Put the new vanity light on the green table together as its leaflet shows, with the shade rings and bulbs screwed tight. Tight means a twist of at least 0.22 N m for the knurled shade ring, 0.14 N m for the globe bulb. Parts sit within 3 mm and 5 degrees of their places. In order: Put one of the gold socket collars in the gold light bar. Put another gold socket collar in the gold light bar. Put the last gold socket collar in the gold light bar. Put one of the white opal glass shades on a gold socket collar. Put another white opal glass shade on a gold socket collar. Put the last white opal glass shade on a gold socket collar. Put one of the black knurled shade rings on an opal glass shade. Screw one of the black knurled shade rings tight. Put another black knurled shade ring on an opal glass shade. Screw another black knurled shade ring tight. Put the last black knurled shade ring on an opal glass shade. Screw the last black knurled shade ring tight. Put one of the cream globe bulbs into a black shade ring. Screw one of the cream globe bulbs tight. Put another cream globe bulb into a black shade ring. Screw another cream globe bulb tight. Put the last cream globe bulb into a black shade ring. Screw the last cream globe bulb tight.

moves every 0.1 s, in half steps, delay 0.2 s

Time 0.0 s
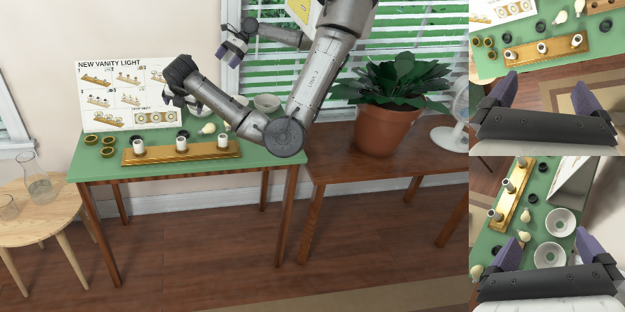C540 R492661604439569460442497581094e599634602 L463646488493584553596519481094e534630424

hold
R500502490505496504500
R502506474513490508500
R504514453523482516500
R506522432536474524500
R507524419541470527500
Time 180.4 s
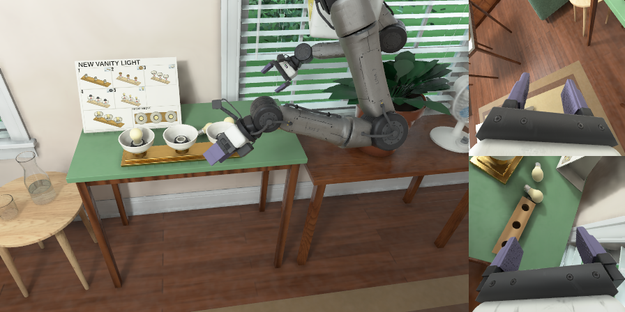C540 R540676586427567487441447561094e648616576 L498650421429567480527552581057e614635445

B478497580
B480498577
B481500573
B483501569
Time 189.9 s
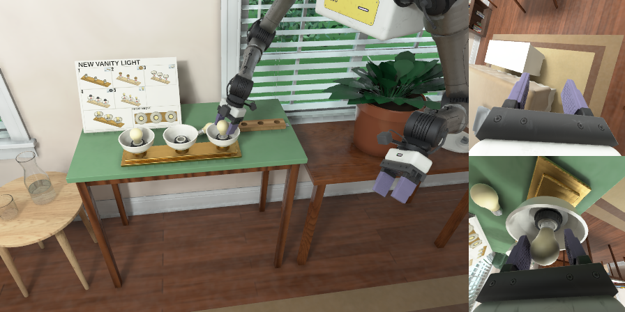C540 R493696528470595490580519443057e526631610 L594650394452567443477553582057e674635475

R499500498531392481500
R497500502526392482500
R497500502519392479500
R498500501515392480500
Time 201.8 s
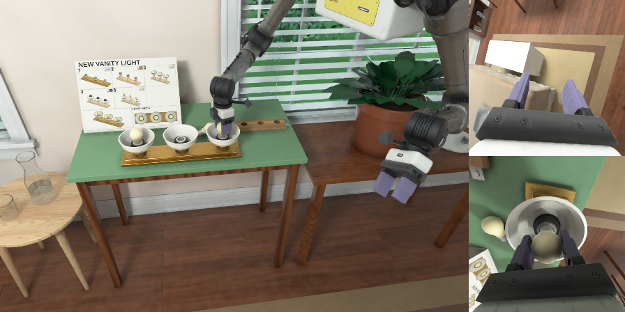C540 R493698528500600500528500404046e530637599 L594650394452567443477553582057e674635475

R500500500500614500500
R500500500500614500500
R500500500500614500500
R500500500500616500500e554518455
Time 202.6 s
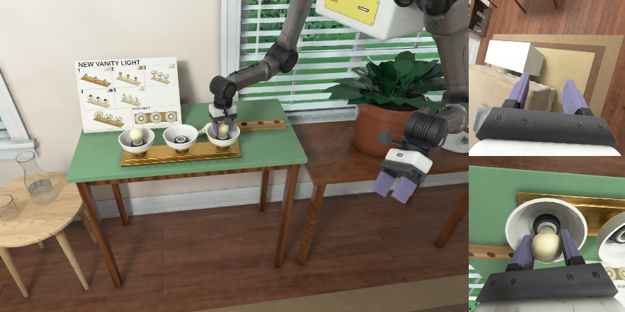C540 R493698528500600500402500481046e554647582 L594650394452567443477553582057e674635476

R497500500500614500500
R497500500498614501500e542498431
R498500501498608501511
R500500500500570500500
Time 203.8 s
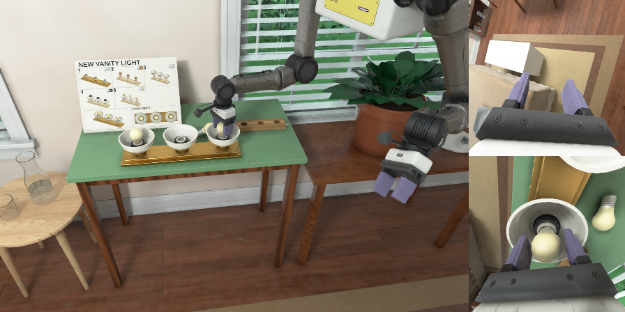C540 R493698528499600500431500573057e566647564 L594650394452567443477553582057e674635475

R500500500500378500500e449502577
R502500499499376498500
R500500503500378500500
R500500500500378500500
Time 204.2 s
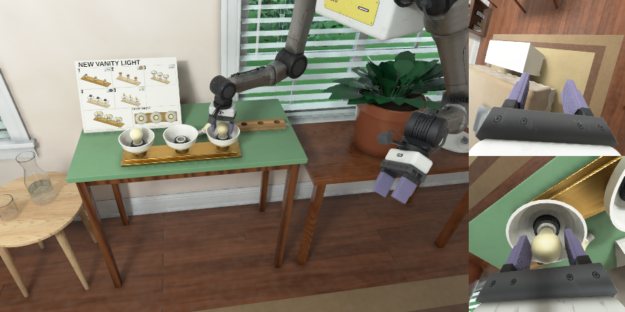C540 R493698528500600500400500496057e556647579 L594650394452567443477553582057e674635475

R500500500499378498500e435480560
R500500500499380498500
R498500501500380500500
R500500500500380500500
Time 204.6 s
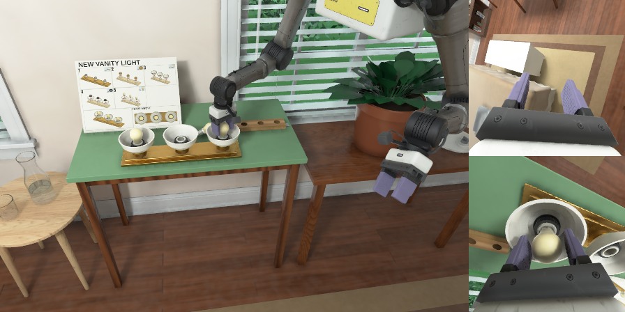C540 R492698528500600500440500420057e544644592 L594650394452567443477553582057e674635475

R500500500499378498500
R498498501499378498500
R498500501500380500500
R500500500500380500500
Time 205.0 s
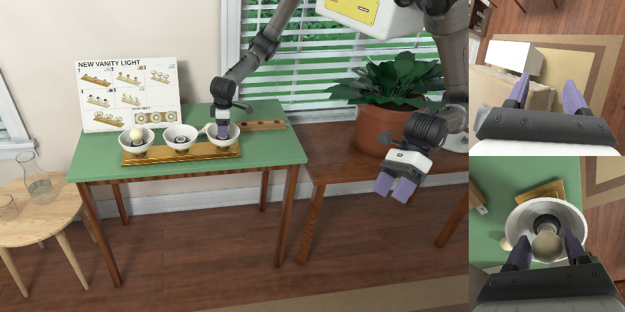C540 R493698528500600500523500403057e531638599 L594650394452567443477553582057e674635475

R500500500500378500500
R500498500500378500500
R500500500500380500500
R500500500502380499500
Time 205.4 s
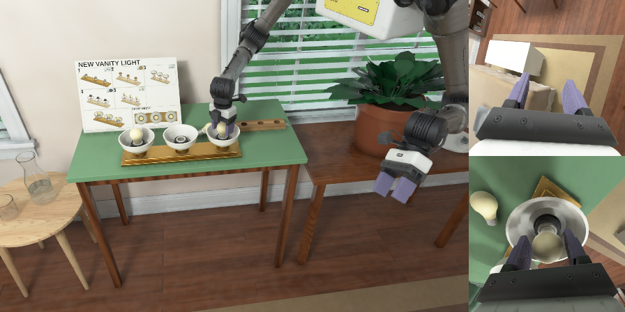C540 R492698528499600500590501455057e521631603 L594650394452567443477553582057e674635475

R500500500502378499500
R499498498500378500500
R500500500500378500500
R500500500500380500500
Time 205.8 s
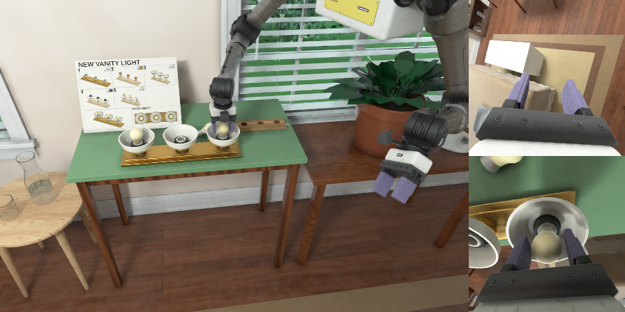C540 R492698528499600500591500540057e512624603 L594650394452567443477553582057e674635475

R500500500500380500500
R499498498499378498500
R500498500502378499500
R498500501500380500500
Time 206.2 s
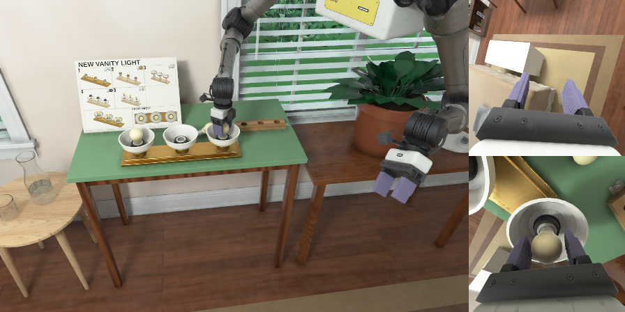C540 R493698528500600500527500596057e504618602 L594650394452567443477553582057e674635475

R500500500500388500483
R500500500500428500500
R502500499500472500500
hold
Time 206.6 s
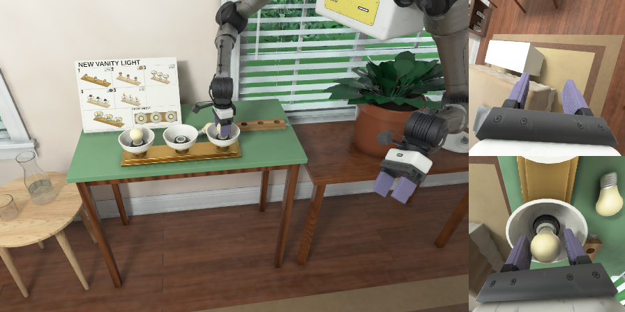C540 R492698528500600500456500590057e499613600 L594650394452567443477553582057e674635476

hold
R500500500500500500500
R498500501
hold
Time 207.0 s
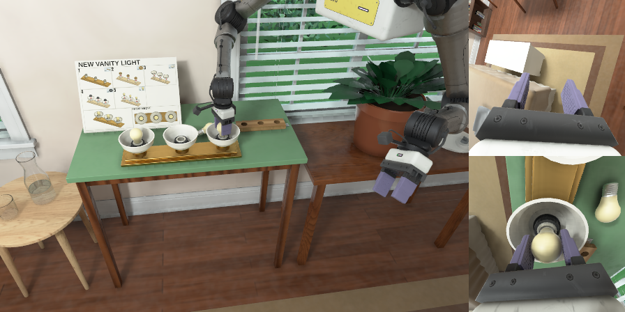C540 R493698528500600500454500589046e499613600 L594650394452567443477553582057e674635475

R498500501500500500492
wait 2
R498500501500548500500
R498500501500594500500
R498500501500616500500e523522508
R498500501500618500500
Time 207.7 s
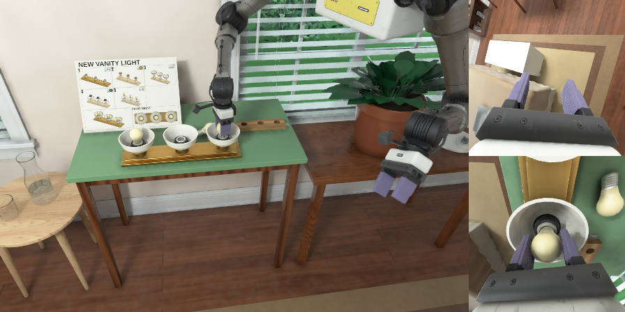C540 R493698528500600500484500599046e501615601 L594650394452567443477553582057e674635475

R498500501500618500500
R498500501500618500500
R498500501500618500500
R498500501500618500500
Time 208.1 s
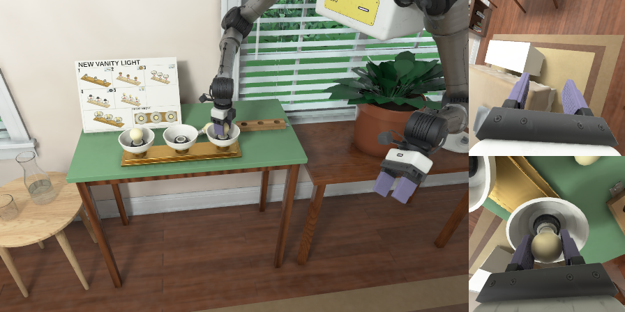C540 R493698528500600500564500577046e507621602 L594650394452567443477553582057e674635475

R498500501500618500500
R498500501498618501500
R498500501498618501500
R498500501500618500500
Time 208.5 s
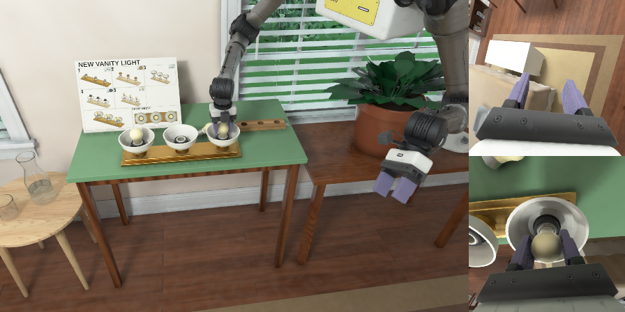C540 R493698528500600500600500503046e515627603 L594650394452567443477553582057e674635476

R498500501500618500500
R498500501500616500500
R498500501500618500500
R498500501498618501500
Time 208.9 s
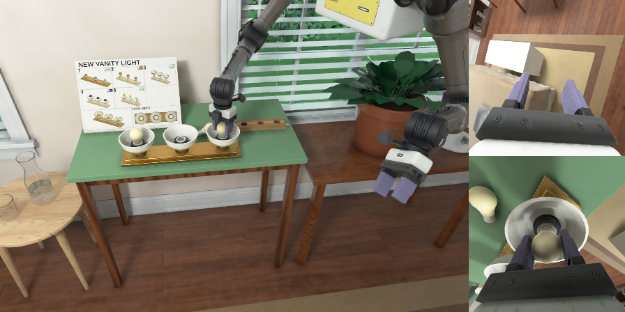C540 R493698528500600500568500427046e524634601 L594650394452567443477553582057e674635476

R498500501498618501500
R498500501500616500500
R500500500500616500500e553526470
R500500500500618500500
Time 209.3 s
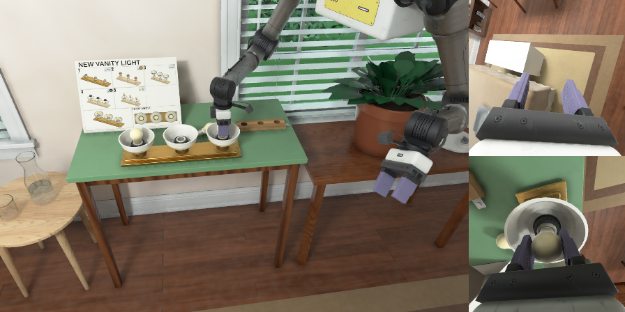C540 R493699528500600500490500401046e536640596 L594650394452567443477553582057e674635476

R498498501500618500500
R498498501500618500500
R498498501500618500500
R498498501500618500500e554514445
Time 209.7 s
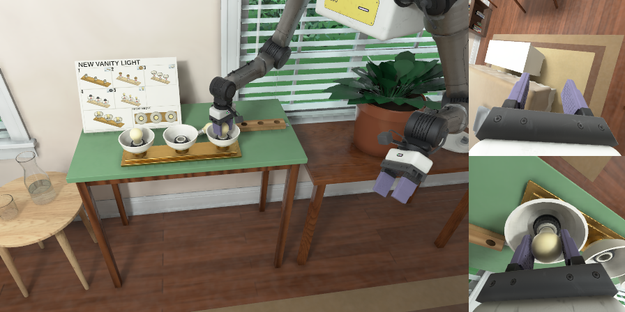C540 R493699528500600500419500442046e548645588 L594650394452567443477553582057e674635476

R497498500500616500500
R497498500500616500500
R497498500498618501500e549502431
R498498501498610501500
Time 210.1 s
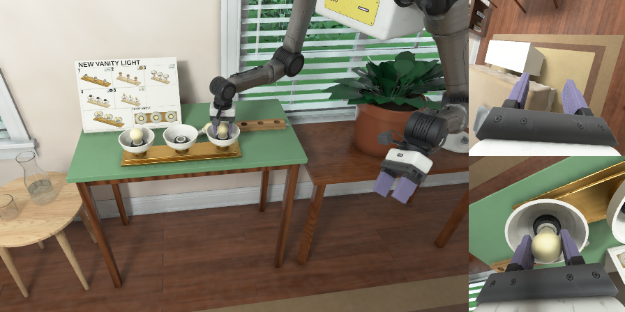C540 R493699528500600500403500523046e559647575 L594650394452567443477553582057e674635476

R498498501500570500500
R499500498500530500490
R497500500500510500490
hold
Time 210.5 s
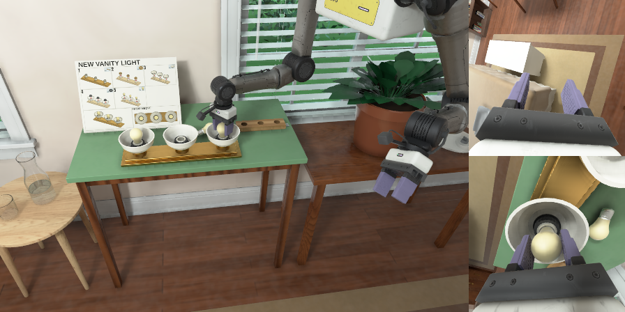C540 R493699528500600500426500567046e565647566 L594650394452567443477553582057e674635476

hold
hold
hold
hold
R498500501500500500500
hold
hold
hold
R498500501500500500511
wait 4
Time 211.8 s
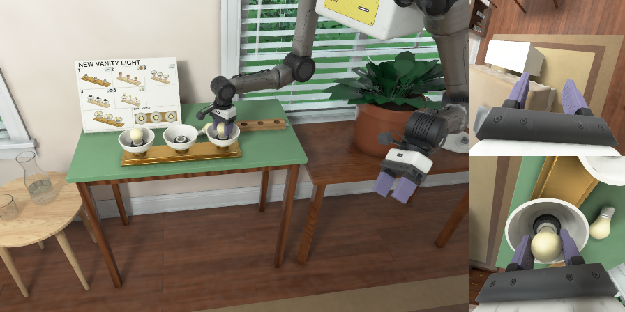C540 R493699528500600500426500568046e565647566 L594650394452567443477553582057e674635476

hold
R502492496500500500500
R500472497500502500500
R498448504498504504509e515498490
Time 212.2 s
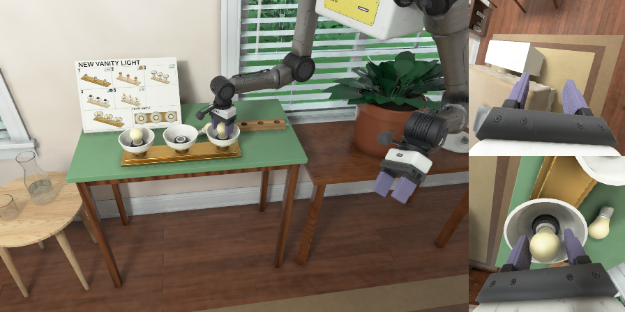C540 R493698529500600500427500568057e565647566 L594650394452567443477553582057e674635475

R491428521493508515500e535498488
R485434542485512528500e552500508
R477470565474518540500e565502540
R471502581467520550500e575500562
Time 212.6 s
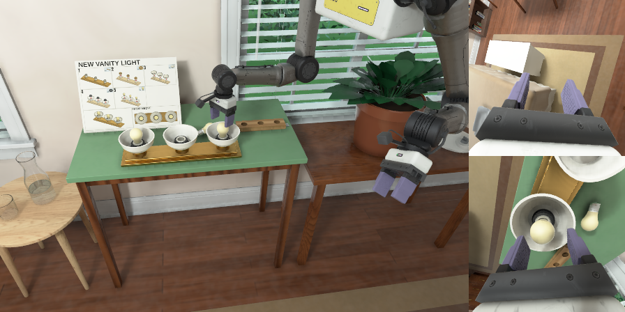C540 R491686532490599494431497572066e572647565 L594650394452567443477553582057e674635476

R470516590462522554500e577496571
R470518587461522552500e568492572
R468526583458520549500
R470536572462516544500
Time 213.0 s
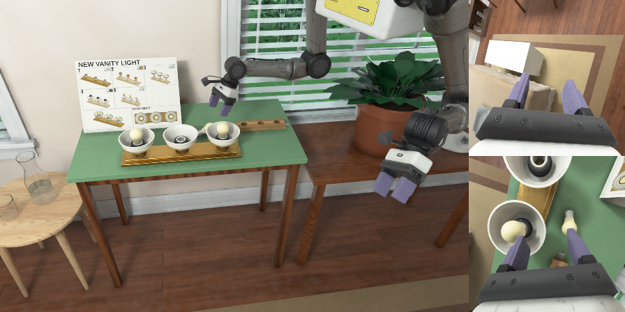C540 R485687549454585475444494583066e586646578 L594650394452567443477552582057e674635475

R475552554471512532500
R481560533482508520500
R486558512
R493544500498502504500
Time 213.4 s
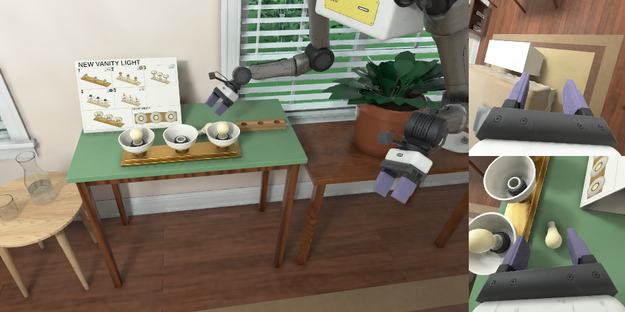C540 R480697561434565464453500588066e588645590 L594650394452567443477552582057e674635475

R496524498
Re496500508
hold
R501500502
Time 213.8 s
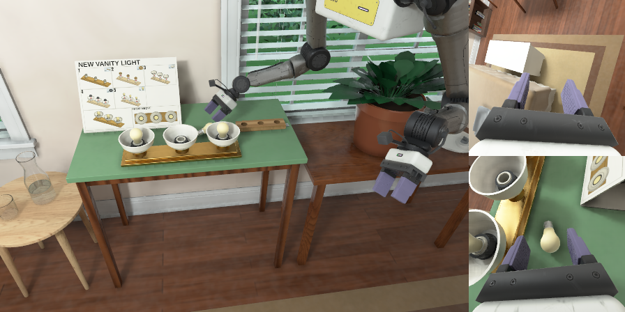C540 R479703561432564464453500588066e586645591 L594650394452567443477553582057e674635476

hold
R499504498
R492516496
R487530492500498500500
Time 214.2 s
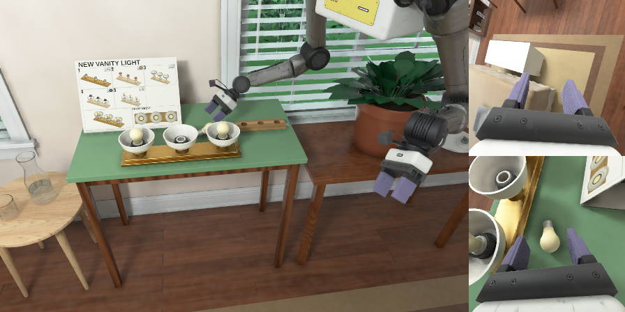C540 R479703561432564464453500588066e586645592 L594650394452567443477553582057e674635475

R486542490502498499500
R487546492
R493546493
R496540498
